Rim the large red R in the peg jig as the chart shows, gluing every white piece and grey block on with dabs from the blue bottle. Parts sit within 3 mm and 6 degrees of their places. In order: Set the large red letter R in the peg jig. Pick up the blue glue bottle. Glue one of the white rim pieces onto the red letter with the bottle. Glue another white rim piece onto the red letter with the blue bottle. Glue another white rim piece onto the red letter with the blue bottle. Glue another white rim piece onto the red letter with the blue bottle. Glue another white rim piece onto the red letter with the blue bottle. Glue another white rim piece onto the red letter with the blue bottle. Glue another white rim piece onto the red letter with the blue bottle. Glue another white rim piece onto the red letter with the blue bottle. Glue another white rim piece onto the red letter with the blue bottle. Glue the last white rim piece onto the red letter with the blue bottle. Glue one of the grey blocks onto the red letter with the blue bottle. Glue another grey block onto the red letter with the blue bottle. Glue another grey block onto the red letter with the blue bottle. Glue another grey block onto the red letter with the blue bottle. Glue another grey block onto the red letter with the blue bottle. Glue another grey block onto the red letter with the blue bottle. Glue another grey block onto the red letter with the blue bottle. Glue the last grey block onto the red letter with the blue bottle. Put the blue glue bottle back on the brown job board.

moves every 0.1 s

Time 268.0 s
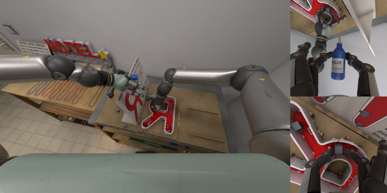C555 R518665342478598499466494594018t500481645i523599632m500517647r477596635e595566314 L487600342563563545442500582027t500524644i523422645m500479646r477422645e372534286 E500555

R496515498
R498512498
R500509498
R500506499
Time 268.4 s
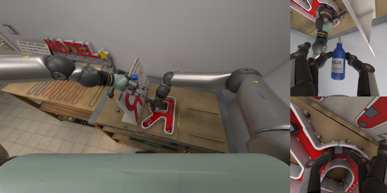C555 R517670342478598499466493594018t500481645i523599632m500517647r477597634e593569314 L487600342563563545442500582027t500524644i523422645m500479646r477422645e372534286 E500555

R501504499
hold
hold
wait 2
Rm500499500r500501500
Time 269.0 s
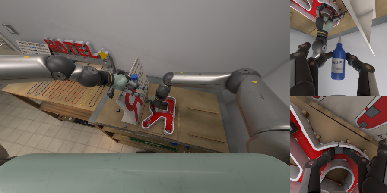C555 R516670342478598500466492594018t500481645i523599632m500517647r477598633e593570314 L487600342563563545442500582027t500524644i523422645m500479646r477422645e372534286 E500555

R501502498t500501500m500499500
Rt500499500m500501500
Rr500500501
R501500499t500498500m500502500
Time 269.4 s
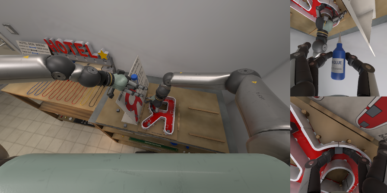C555 R517671342478598499466493594019t500481645i523599632m500518647r477599632e592570314 L487600342563563545442500582027t500524644i523422645m500479646r477422645e372534286 E500555

Rt500497500r500498502
R501499499t500496500m500502500r500498501
R501496498r500498502
R501486498t500499500
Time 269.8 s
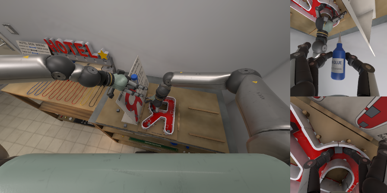C555 R517669341478598499466493594025t500478645i523599632m500520647r477597634e593570314 L487600342563563545442500582027t500524644i523422645m500479646r477422645e372534286 E500555

R501475499e503484502
R502461500501497501500i500501499r500502498e508476501
R504453498503491501500i500502498r500504496e510473500
R509454496507479502500i500503498e516472496
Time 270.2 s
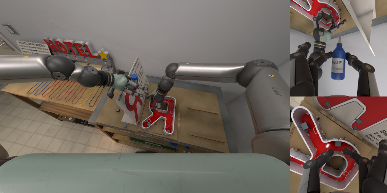C555 R518652341477597501457489590025t500478645i523600631m500520647r477596635e597561314 L487600342563563545442500582027t500524644i523422645m500479646r477422645e372534286 E500555

R514459495511467502500r500504497e521472492
R517464495513461502500e523475488
R517468494514460502500e526479486
R516471495515460502500r500504496e524481484
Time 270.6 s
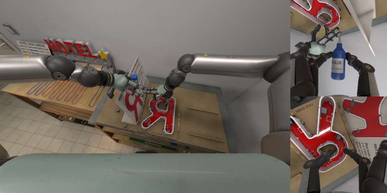C555 R524638339472596506417473548025t500478645i523602630m500520647r477599633e607550309 L487601342563563545442500582027t500524644i523422645m500479646r477422645e372535286 E500555

R516473495515461501500r500504496e523482483
R516471494516460500500e523483481
R515470494517460500500e524486479
R516472494517461499500e521487479
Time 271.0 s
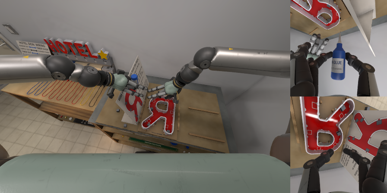C555 R531625337467594512406469486025t500478645i523602630m500520647r477599633e618542300 L487600342563563545442500582027t500524644i523422645m500479646r477422645e372534286 E500555

R516473494517462499500e519487478 L502499498
R516476494518462498500 L508500498500504504500
R516480494519462498500i500500499 L516501498500511509500
R516483495520462497500 L527504498500518513500
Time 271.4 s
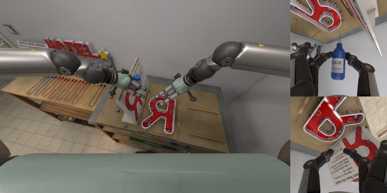C555 R537615335462591517430484430025t500478645i523601630m500520647r477599633e628538290 L492601342562568538452495587027t500524644i523422645m500479646r477422645e376531290 E500555

R517487495520463496500i500501499 L536509497500525516500e546475538
R516491495520464496500 L540516496499529516500e555478540
R515494494519466496500 L541522496499531515500
R512497495515473496500 L541528496498532512500
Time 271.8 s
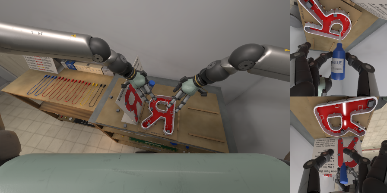C555 R543612333457587522474512404025t500478645i523603629m500520647r477599633e634540278 L509610340556582510496490599027t500524644i523422645m500479646r477422645e398523307 E500555

R507498496511482497500 L540531496498533509500
R502499497506491499500 L539534496497534506500
L539536496496533504500e570514522
L539537496496533501500
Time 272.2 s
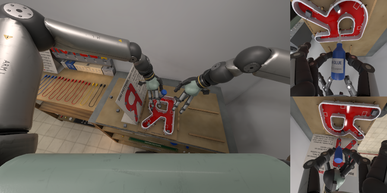C555 R544612332455586523486519403025t500478645i523603629m500520647r477599633e637541274 L527625337546586479546497589027t500524644i523422645m500479646r477422645e427528319 E500555

L536533496495530499500
L527525497496523498500
L518516498497516497500
L507507498499508498500
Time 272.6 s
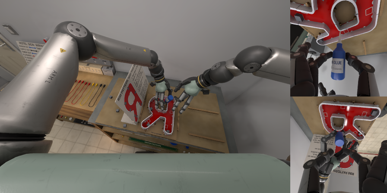C555 R544612332455586523486519403025t500478645i523603629m500520647r477599633e636541274 L538636336538583460572500570027t500524644i523422645m500479646r477422645e450537321 E500555

L500502498
L498499499
hold
hold
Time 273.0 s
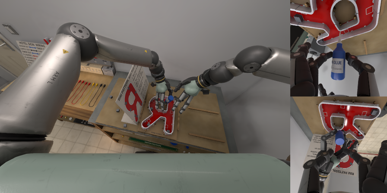C555 R544612332456586523486519403025t500478645i523603629m500520647r477599633e637541274 L538636336539583460572500569027t500524644i523422645m500479646r477422645e452538321 E500555

hold
R499500499
L497498499
hold
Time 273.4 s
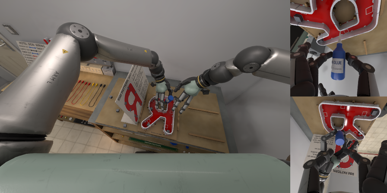C555 R544612332455586523486519403025t500478645i523603629m500520647r477599633e636541274 L538636336539583460572500569027t500524644i523422645m500479646r477422645e451537321 E500555

hold
R498499499 L499499499
hold
B497500495
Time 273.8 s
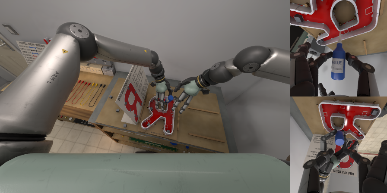C555 R544612332455586523486519403025t500478645i523603629m500520647r477599633e636541275 L538636336539583460572500569027t500524644i523422645m500479646r477422645e451537321 E500555

B489501481
B479503463
B472505450
B470505447
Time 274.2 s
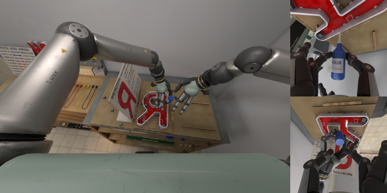C556 R544612331455586523486519403025t500478645i523603629m500520647r477599633e635541277 L538636335539583460572500569027t500524644i523422645m500479646r477422645e449537321 E500555

B473504453
B482502469
B493501487
hold
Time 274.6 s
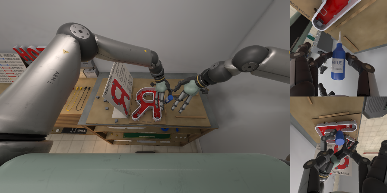C555 R543612334455586524486520403025t500478645i523603629m500520647r477599633e635541278 L537635338538584461572500570027t500524644i523422645m500479646r477422645e451538324 E500555

hold
hold
hold
hold
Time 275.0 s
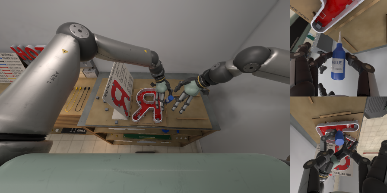C555 R544612332455586523486519403025t500478645i523603629m500520647r477599633e636541274 L538636335539583460572500569027t500524644i523422645m500479646r477422645e452537321 E500555

hold
hold
hold
hold
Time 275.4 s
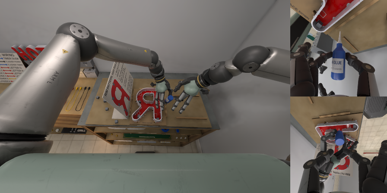C555 R544612332455586523486519403025t500478645i523603629m500520647r477599633e636541275 L538636336539583460572500570027t500524644i523422645m500479646r477422645e452537321 E500555

R498504499t500498500m500503500
R497509498t500495500m500506500
R494516499501499501500t500491500m500509500
R493519502501498501500t500491500m500509500
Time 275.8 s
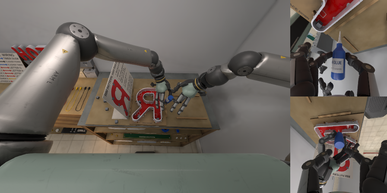C555 R543617333455586523487519403037t500472645i523603629m500526647r477599633e636543276 L538636336539583460572500569027t500524644i523422645m500479646r477422645e451537322 E500555

R493520503
R494517503
R495513502
R497509500
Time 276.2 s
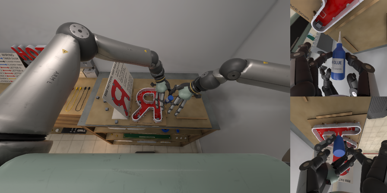C555 R541625334454586523488519403046t500468645i523603629m500531647r477599633e634546279 L538636336539583460572500569027t500524644i523422645m500479646r477422645e452537321 E500555

R498504499
hold
hold
R498499499
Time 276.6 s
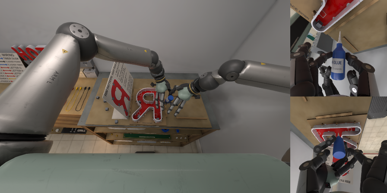C555 R541625334454586523488520403046t500468645i523603629m500531647r477599633e634546280 L538636336539583460572500570027t500524644i523422645m500479646r477422645e451537321 E500555

hold
hold
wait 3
R498499498
hold
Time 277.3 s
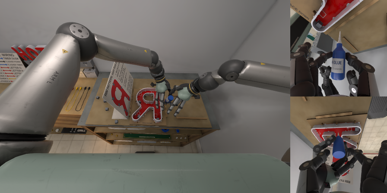C555 R540625334454586523488520403046t500467645i523603629m500531647r477599633e634546280 L538636336539583460572500569027t500524644i523422645m500479646r477422645e452537321 E500555

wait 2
Rt500503500m500496500
Rt500505500m500495500
Rm500495500
Rt500505500m500495500
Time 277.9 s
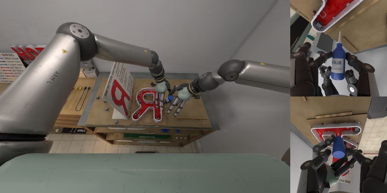C555 R540625334454586523488520403038t500471645i523603629m500526647r477599633e634546280 L538636336539583460572500569027t500524644i523422645m500479646r477422645e452537321 E500555

Rt500505500m500495500
Rt500505500m500495500
Rt500504500m500494500
Rt500501500m500497499
Rt500503499i500497502m500492497r500503498
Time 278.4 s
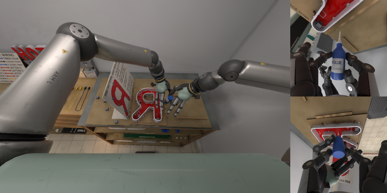C555 R540625334454586523488520403031t500475645i523603629m500523647r477599633e634546280 L538636336539583460572500570027t500524644i523422645m500479646r477422645e452537321 E500555

Rt500507498i500494505m500488496r500499500
Rt500509497i500494505m500487495r500496503 Lt500494499m500510497
Ri500494505m500487496r500494505 Lt500498499m500503499
Ri500494505m500487496r500494505 L498498499t500501500m500499500
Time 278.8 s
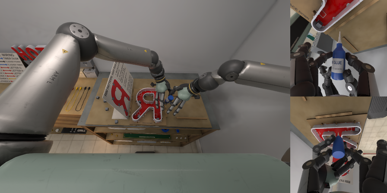C555 R540625334454586523488520403029t500476644i523596635m500522646r477596635e634546280 L538636336539583460572500570029t500525645i523422645m500479647r477422645e452537321 E500555

R499499499i500493505r500493505
Ri500493504 Lt500501500m500499500
Ri500493504r500496503 Lm500499500
Ri500493504r500495503 L498497499t500503500m500497500
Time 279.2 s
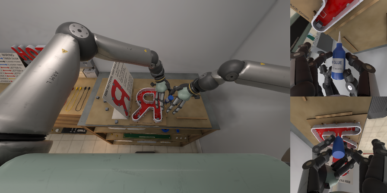C555 R540625334454586523488520403029t500476644i523588640m500522646r477589640e634546280 L538635336539583460572500569032t500526645i523422645m500477647r477422645e451537321 E500555

Ri500493504r500496502 L495489503t500507500i500492496m500493500r500492496
Ri500493504r500499501 L491482507t500508500i500486493m500493500r500486493
Ri500493503r500498501 L489479509t500505500i500486492m500494500r500486492
L490480507t500502500i500487491m500497500r500487491
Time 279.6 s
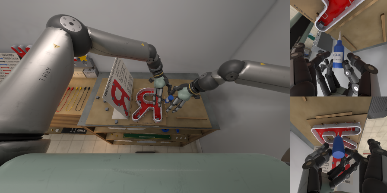C555 R540625334454586523488520403029t500476644i523579644m500522646r477586642e634546280 L535628340539583460572500570045t500533645i523409638m500470647r477409638e449533321 E500555

Rr500499500 L494487504i500488491r500488491
Rr500499500
Rr500498501 L499499499i500494495
Rr500496502 Lr500497497
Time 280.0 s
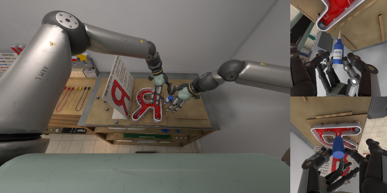C555 R540625334454586523488520403029t500476644i523577645m500522646r477583643e634546280 L534626340539583460572500569046t500533645i523399630m500469647r477399631e448531320 E500555

hold
hold
Rr500498501 L498499498
L498499498
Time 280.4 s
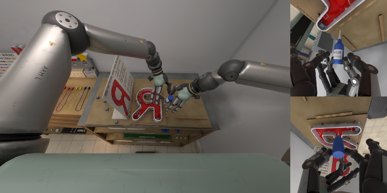C555 R540625334454586523488520403029t500476644i523577645m500522646r477580644e634546280 L534626340539583460572500569046t500533645i523398629m500469647r477398629e448531321 E500555

L498499498
hold
hold
L491502490498493504500t500498500m500502500
L482506480496485509500t500495500m500505500
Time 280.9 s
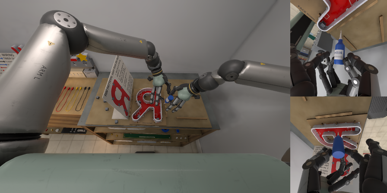C555 R540626334454586523488519403029t500476644i523577645m500522646r477580645e634546280 L532627339538584461569503572046t500533645i523398629m500469647r477398629e446531320 E500555

L471510468495476513500m500505500
R497499500 L462513459493469517500t500495500m500505500
R493501510499499499500 L457515453492464519500t500495500m500505500e459503497
R487503524497498497500e479493531 L458515453493463518500t500499500m500502500
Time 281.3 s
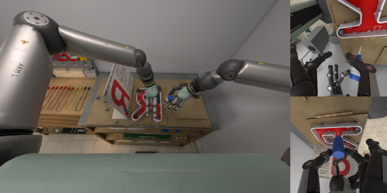C555 R539626336455586522488519403029t500476644i523577645m500522646r477580645e632546282 L518632324533589468529522593034t500527645i523398629m500475647r477398629e429531320 E500555

R480506540495498495500e465490547 L458515454494462517500t500499500i500501501m500502500r500500501
R475508552494497494500e450492555 L457516457494461516500t500499500i500499500
R471510557494497493500e440494555 L455516461495461514500i500500501m500502500
R471510558494497493500 L454515465496461512500i500501501r500502502
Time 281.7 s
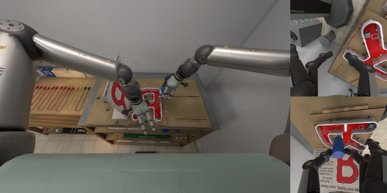C555 R530630357461591512494511401029t500476644i523577645m500522646r477580645e613542304 L499640305527594479467530590031t500526645i523397629m500477647r477397629e413535317 E500555

R473508554494497493500 L455512472498462509500t500499500i500501500m500501500r500501500
R475508550494497494500e426497536 L456511477499463506500t500498500i500499499m500499500
R480506540496498495500e434497525 L454512485500463504500m500499500r500498498
R486503531498499496500 L451514491501461503500
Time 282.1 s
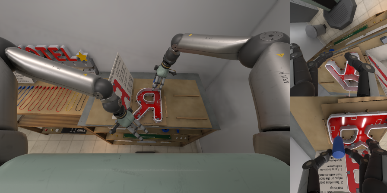C555 R521633379469595502499502400029t500476644i523577645m500522646r477580645e584541319 L480645297526596492421526556029t500525645i523400631m500478647r477401632e396540309 E500555

R492502518 L451518500505460503500r500496496e451524466
R498500506500500499500 L454521510509462505500r500496497e461533469
L457526520514464507500e476533479
L463529530518468509500e496530495
